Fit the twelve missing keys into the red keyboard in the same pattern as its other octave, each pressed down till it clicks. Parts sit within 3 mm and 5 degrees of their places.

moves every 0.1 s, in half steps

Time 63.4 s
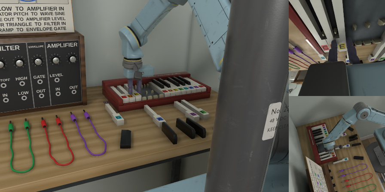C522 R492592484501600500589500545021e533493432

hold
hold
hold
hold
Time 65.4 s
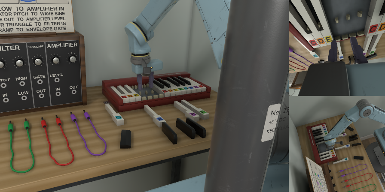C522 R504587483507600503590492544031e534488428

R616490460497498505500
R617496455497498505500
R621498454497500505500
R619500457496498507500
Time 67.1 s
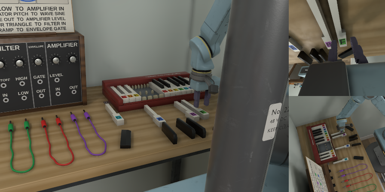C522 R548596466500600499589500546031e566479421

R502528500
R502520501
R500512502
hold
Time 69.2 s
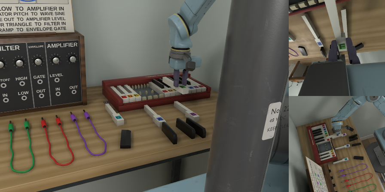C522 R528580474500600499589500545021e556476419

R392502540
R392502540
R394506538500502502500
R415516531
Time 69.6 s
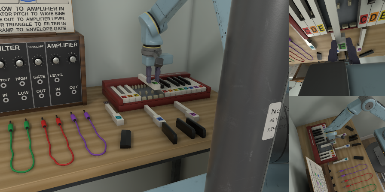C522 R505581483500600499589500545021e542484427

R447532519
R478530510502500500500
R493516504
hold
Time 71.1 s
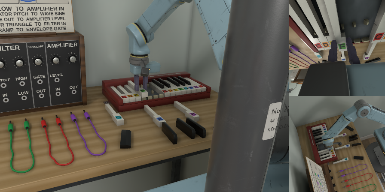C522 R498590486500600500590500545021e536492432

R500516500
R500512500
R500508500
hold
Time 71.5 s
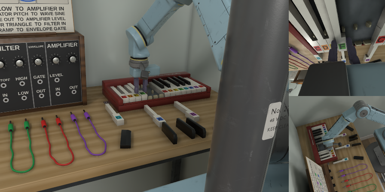C522 R497592486500600500590500545021e536493433

hold
hold
R500500500500500500510
hold
hold
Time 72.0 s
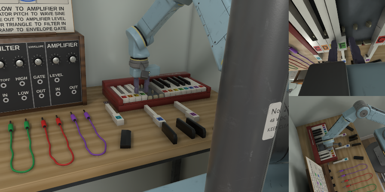C522 R497592486500600500590500544031e536493433

hold
R500498500
R498494500e507502502
R505492503501500496500
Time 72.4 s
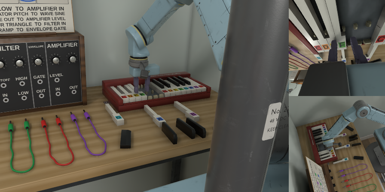C522 R497592486501600500590500545031e536493433

R519496510503500489500
R524498513507500488500
R519504510506500490500
R509510504
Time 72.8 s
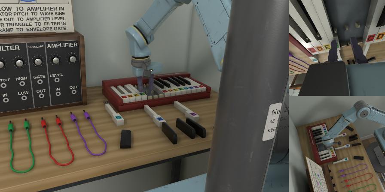C522 R501592489508600503589491544031e535493432

R502518501
R502520500
R502522500500500498500
R502524500
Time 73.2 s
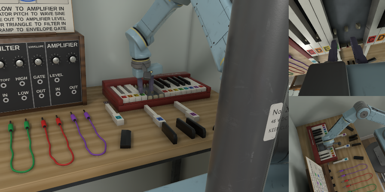C522 R501593489508600504589491544031e534493433

hold
hold
R500496500
R496470493
R482442469500500502500
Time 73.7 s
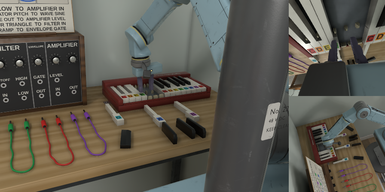C522 R501590488509600503589491544031e534492431

R465432441499502504500
R450452420497502505500
R443478407497500505500
R439498400496500507500
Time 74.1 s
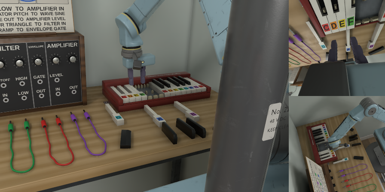C522 R492580472505600502590494544031e532481421

R440512403496500507500
R446536414497500505500
R456556428497502505500
R473562455e477522516
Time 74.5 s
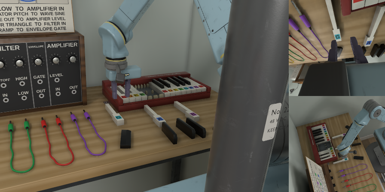C522 R480587453501600500590499543031e525479417

R489554480e484526520
R499530494
R500510498
R500500502
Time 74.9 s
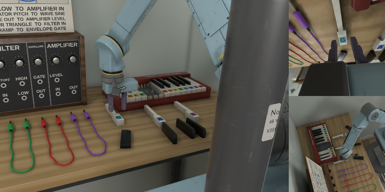C522 R479594450500600499590500543031e523482419

hold
hold
hold
hold
R500514502
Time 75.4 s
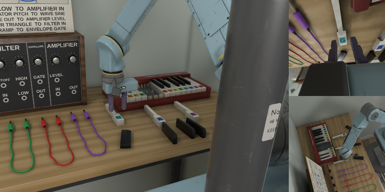C522 R479594451500600499590500543031e523482419

R500526502
R500528502
R502520501
R502512501
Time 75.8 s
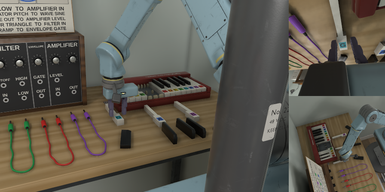C522 R479599451500600499590500543031e521485422

hold
hold
hold
R500500500500498500469
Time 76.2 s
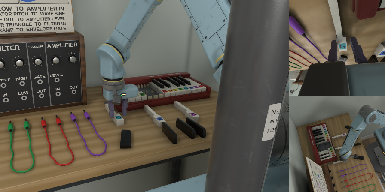C522 R479600451500600499590500543031e521486422

hold
hold
hold
hold
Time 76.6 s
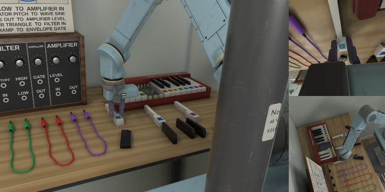C522 R479600451500600499590500544021e521486422

hold
R500486500
R500462500
R503436505
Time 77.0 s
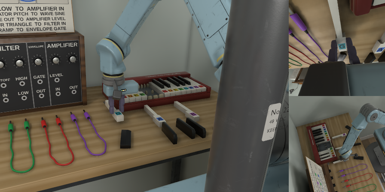C522 R479594451500600499590500544021e522483420

R510416516
R526430539
R546466569
R559494591
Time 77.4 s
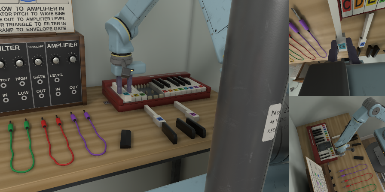C522 R486583462500600499590500544021e530479418

R564502596500498500500
R562500594
R561502592
R551508576
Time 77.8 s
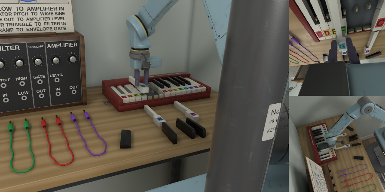C522 R498583480500600499590500545021e538485427

R535516551
R519516528
R507508513
hold
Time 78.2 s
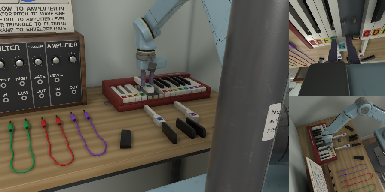C522 R503586488500600499590500544021e540490431

hold
hold
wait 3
R499506502500498500500e508506506
R499514504
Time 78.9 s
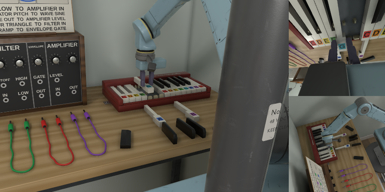C522 R503587488500600499589500545021e540490431

R499518504
R498516500
R500514500
R500516500
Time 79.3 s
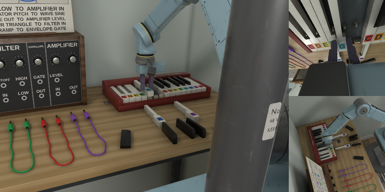C522 R503590489500600499589500545021e540493433

R498514500
R498512500
R500508500
hold
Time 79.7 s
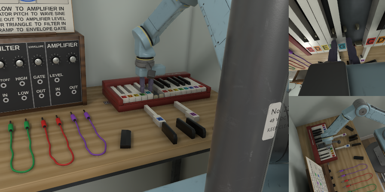C522 R503592489500600499589500545021e540494434

hold
hold
R500500500500500500510
hold
hold
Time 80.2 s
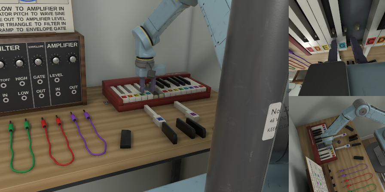C522 R503592489500600499589500545031e540494434

hold
R500498500
R500494500
R505492503503500497500
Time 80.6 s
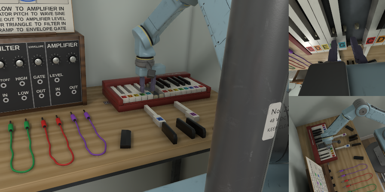C522 R503592489501600500589500545031e540494434

R517494510506502490500
R524498513505502488500
R517504510504500491500
R509510504502500493500
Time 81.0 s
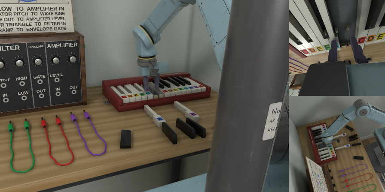C522 R507592491508600503589492544031e538493433

R502518500
R502520500
R502522500
R502524500
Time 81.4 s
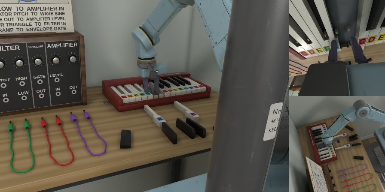C522 R507593491508600504589491544031e537493433

hold
hold
R501494498
R503468489498500500500
R508460447499502502500
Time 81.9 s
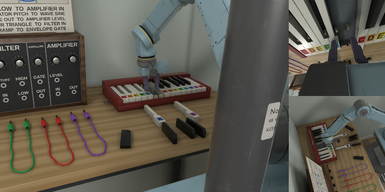C522 R507590490508600503589491544031e538491432

R512472405497502505500
R513488384498502507500
R514498377496502507500
R515506375496504507500e523450449
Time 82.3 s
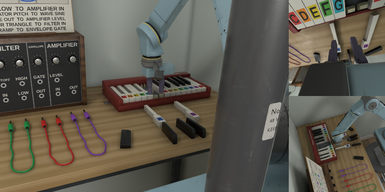C522 R510586467504600501590496543031e542477420

R513514390496502507500
R508532430
R503546470
R499536494498500500500
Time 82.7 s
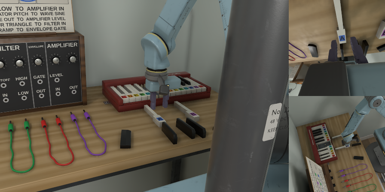C522 R512593451500600500591500542031e543474416

R500512500
hold
hold
hold
hold
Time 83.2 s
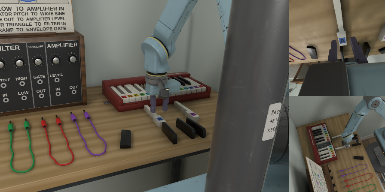C522 R512594451500600499591500542031e542475418

hold
R500514500500502500500
R500526500
R500528500
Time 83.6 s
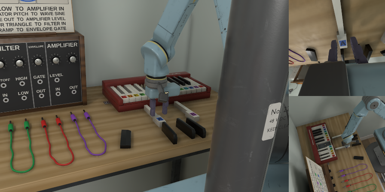C522 R511597451500600499591500541031e541477419

R502522500502500500500
R502512500
hold
hold
hold
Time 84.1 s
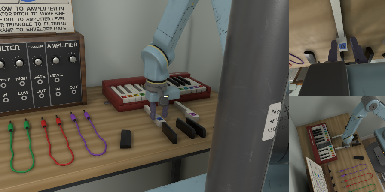C522 R512600451500600500591500541031e540478420

R500500500500500500469
hold
hold
hold
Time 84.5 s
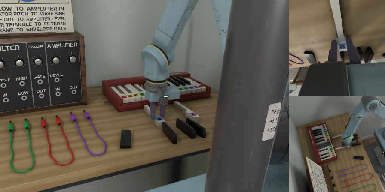C522 R512600451500600500591500541022e540478420

hold
hold
R500496500
R500470500
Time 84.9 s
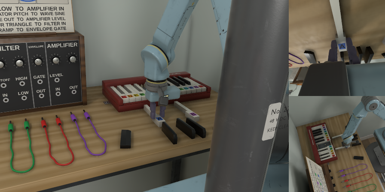C522 R512599451500600500591500541021e540478420

R500438500
R500404502500498500500
R499390513
R494418553498498500500
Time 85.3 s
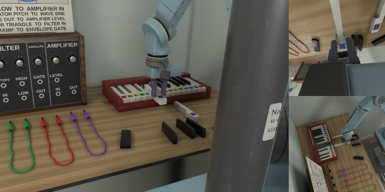C522 R512579453500600500591500542021e546469410

R490462597498496500500
R489490626
R491500624502498500500e498562570
R490512622502498500500
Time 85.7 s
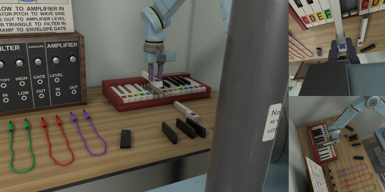C522 R509576479500600499590500544021e546478421

R491526609500498502500
R494542567
R497552523502498500500
R500538502
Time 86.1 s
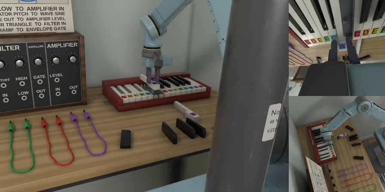C522 R508584490500600499589500545021e544490431

hold
hold
R500500500
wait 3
R499506504
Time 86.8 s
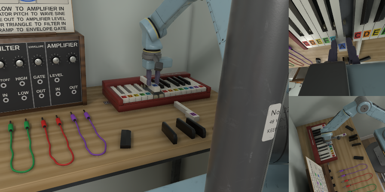C522 R508586490500600500589500545021e544491432

R498514507500502500500
R497518505
R498516500
R500516500
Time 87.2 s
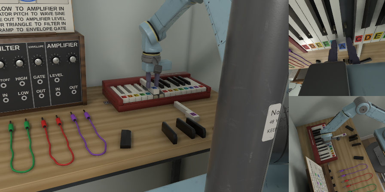C522 R508589491500600500590500544021e543493433

R500516500
R500514500
R500512500
hold
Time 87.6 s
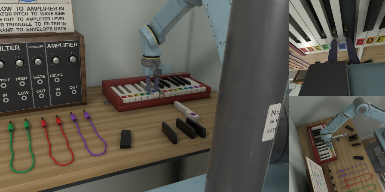C522 R508592491500600500590500544021e543494435

R500502500
hold
hold
R500500500500500500510
hold
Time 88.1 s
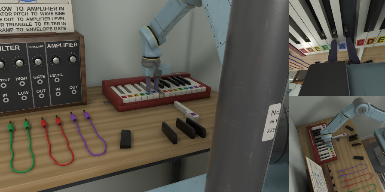C522 R508592491500600500590500544024e543494435

hold
hold
R500498500
R498494500
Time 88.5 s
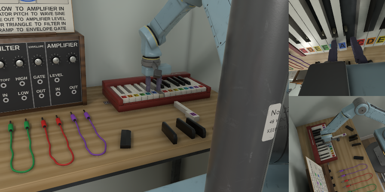C522 R508592491500600500590500544031e543494435

R505492503503500495500
R517494510505500488500
R524500513505502486500
R517504510504502491500
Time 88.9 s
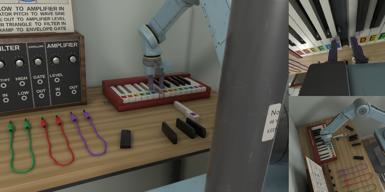C522 R511592493507600503590492543031e541494434

R508510506503500495500
R502518501
R502520500
R502522500
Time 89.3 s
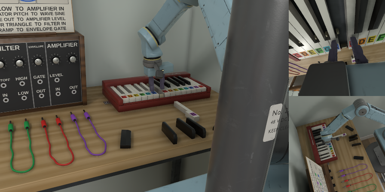C522 R512593494508600504589491544031e540494434

R502524500
hold
hold
R504494499
R512466489498500500500
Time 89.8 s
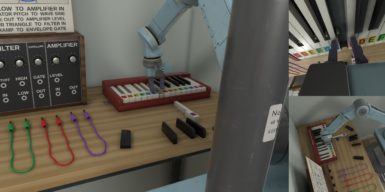C522 R512592494509600504589491544031e540494434

R539458458499500502500
R566472422497498505500e559434455
R580490407496498507500e570436450
R582498404496498507500e567444447
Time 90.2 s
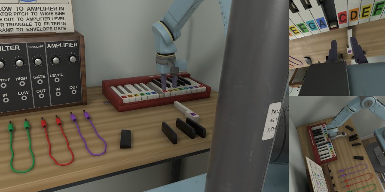C522 R524586480505600502589495545031e551481425

R579506403496498507500
R577512409498498507500
R551532440497498505500
R521548476
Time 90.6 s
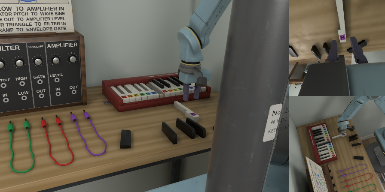C522 R539589462500600500589500546031e562474417

R503538497
R500512498
hold
hold
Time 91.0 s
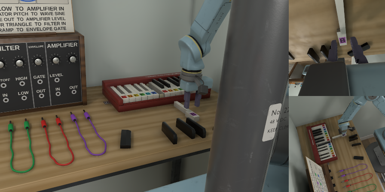C522 R539594461500600499589500546031e561477419

R500500502
hold
hold
hold
R500514500
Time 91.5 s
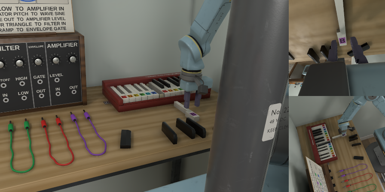C522 R540594461500600499589500546031e561477419

R500528500
R500530502
R502522501500502500500
hold
